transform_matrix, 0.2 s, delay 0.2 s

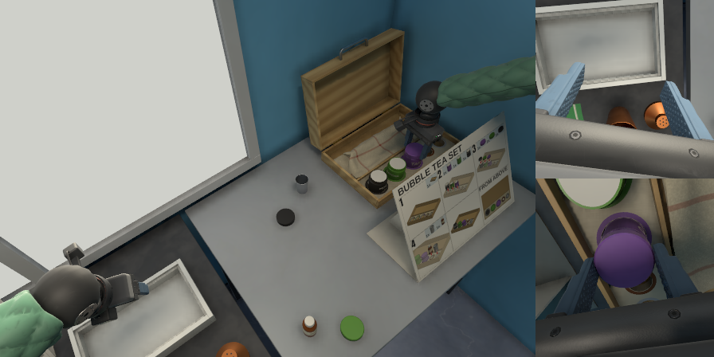R 820 -414 84, 0 0 -100, 98 20 0, 59. L 547 460 283, 35 0 -94, -1 -100 0, 81. Base. Camera 198 187 955, 61 -11 -78, -30 -95 -10
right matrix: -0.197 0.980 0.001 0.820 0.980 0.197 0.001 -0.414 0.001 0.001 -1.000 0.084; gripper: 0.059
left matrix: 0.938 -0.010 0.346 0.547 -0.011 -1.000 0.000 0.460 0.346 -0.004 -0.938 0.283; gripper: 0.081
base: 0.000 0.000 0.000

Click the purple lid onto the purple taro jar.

right matrix: -0.197 0.980 0.001 0.820 0.980 0.197 0.001 -0.414 0.001 0.001 -1.000 0.074; gripper: 0.049
left matrix: 0.938 -0.010 0.346 0.547 -0.011 -1.000 0.001 0.460 0.346 -0.004 -0.938 0.283
